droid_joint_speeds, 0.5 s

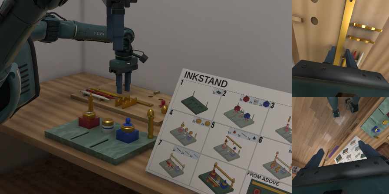R joints 147 33 -105 103 -41 98 -114, 332 -117 401, 0 0 -100, 0 100 0, 110. L joints 79 69 -89 52 -88 81 -67, 453 618 51, 0 0 -100, -77 -64 0, 32. Torso joints 375. Base. Camera 213 -1132 613, 17 93 -32, 98 -17 3

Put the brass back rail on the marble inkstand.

[0.00, 0.00, 0.00, 0.00, 0.00, 0.00, 0.00, 0.00, -0.02, -0.01, 0.00, -0.02, 0.01, -0.03, 0.02, 0.71, 0.000, 0.000, 0.000, 0.000]
